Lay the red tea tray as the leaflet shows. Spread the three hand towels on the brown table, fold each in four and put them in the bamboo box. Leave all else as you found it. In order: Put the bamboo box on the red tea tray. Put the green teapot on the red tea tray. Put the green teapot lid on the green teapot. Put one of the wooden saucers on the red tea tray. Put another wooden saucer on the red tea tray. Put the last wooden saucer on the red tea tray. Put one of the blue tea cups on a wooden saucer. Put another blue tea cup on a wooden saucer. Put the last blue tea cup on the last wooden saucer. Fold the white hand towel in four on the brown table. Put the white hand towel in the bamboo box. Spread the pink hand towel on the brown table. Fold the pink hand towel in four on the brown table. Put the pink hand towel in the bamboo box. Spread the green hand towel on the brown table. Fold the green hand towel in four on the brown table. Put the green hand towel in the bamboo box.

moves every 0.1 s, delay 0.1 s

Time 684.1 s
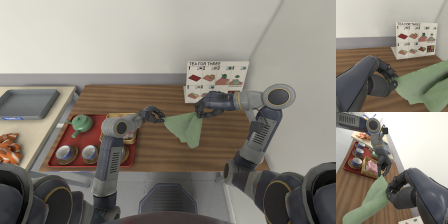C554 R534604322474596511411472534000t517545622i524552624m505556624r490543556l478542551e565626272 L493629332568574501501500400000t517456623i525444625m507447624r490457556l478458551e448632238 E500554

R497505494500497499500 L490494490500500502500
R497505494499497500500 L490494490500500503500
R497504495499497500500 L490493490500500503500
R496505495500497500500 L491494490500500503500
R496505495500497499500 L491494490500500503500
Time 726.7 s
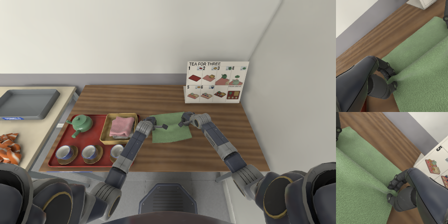C554 R529687361494600499473500596002t515542621i523559624m506558623r490540561l479540555e573626266 L477687352506600501504501400002t516458622i523440624m506441623r490460560l479460554e446632252 E500554

Rt503519491i499489496r500501497l500501498 Ll500499498
Rm500490496l500501498 Lt502480491r499499498
Rt503520491 Li499511497l500499499
Ri498489496r499501499l500501499 Li499511496m500510496r499499499
R500504498l500501499 Lr500498499l500499499
Rr500501499 Lt502479490i498511496m499510496
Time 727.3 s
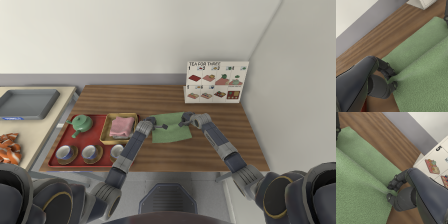C554 R530687361494600499473499596001t516542622i523559624m507558623r490542557l478542551e573626266 L477687352506600501504501400002t516458622i523440624m507441623r490457556l478458551e446632252 E500554

R500503498r500501499
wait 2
R500500498r500501500 L499501498
R500496498 L499497498
R500491499i498488496 L500492498499501501500i499512496
R500486499m499490496 L500486498
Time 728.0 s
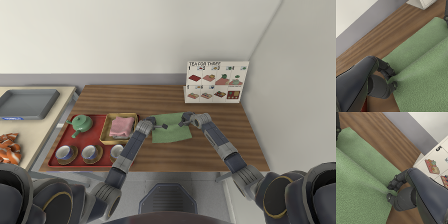C554 R530686360494600498473500596001t516542622i523559624m507558623r490543556l478542551e573626265 L477686352506600500504500400002t516458622i523440624m506441623r490457556l478458551e446632252 E500554

R500482499 L500481499500500500500
R500481499t502521491m499490496 L499480499
R501480500500500499500 L499480500499500500500
R501480501i498488495m499489495 L500480500499501500500
R501480501500501500500t503522490i498487495 L500480501
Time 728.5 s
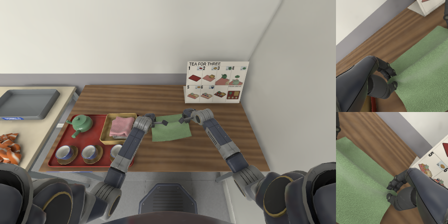C554 R530676360495600498473500596001t516542622i523559625m506558624r490543556l478542551e574626265 L477676352506600499503499400002t516458622i524440625m506441624r490457556l478458551e445632252 E500554

R500480501 L499480503500502500500
R501479501500502500500 L499479504
R501479501500502500500 L500479505500502500500m500510496
R500480502500502500500 L500480506500502500500
R500481503500502500500e506495511 L500481508500502500500
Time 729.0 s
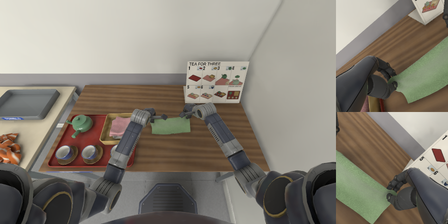C554 R530665361494600498476500597001t516542622i523559625m506558624r490543556l478542551e575625267 L477666354506600499500499400002t516458622i524440625m506441624r490457556l478458551e445631256 E500554

R501482503500502500500 L500483508500502500500t502478490m499510496
R501483503500502500500 L500483509500502500500
R500486504500502500500 L500485510500503500500
R500488505500503500500 L499488511500503500500i498512496m500511495
R501489507500504500500 L499490513500503500500
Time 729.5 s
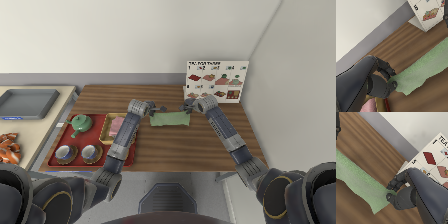C554 R530657364494600499480500598001t516543622i523559625m506558624r490543556l478542551e577623272 L477657359505600499495499400002t516458623i524440625m505441624r490457556l478458551e445629264 E500554

R501490508500504500500 L500490515500504500500
R501492508500503500500 L500492515500504500500t502477489
R500494507500503500500 L500494513500503500500
R500496505 L500496509
R500497503 L500497506500501500500
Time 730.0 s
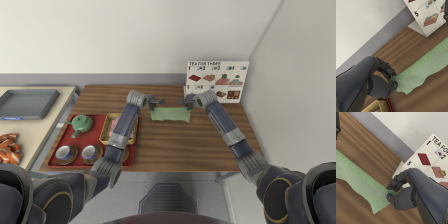C554 R531652368494600499486500599001t515543622i524559625m506558624r490543556l478542551e577621277 L477653367505600498489499401002t517458623i524440625m506442624r490457556l478458551e444627272 E500554

R500498501500501500500
hold
hold
hold
hold
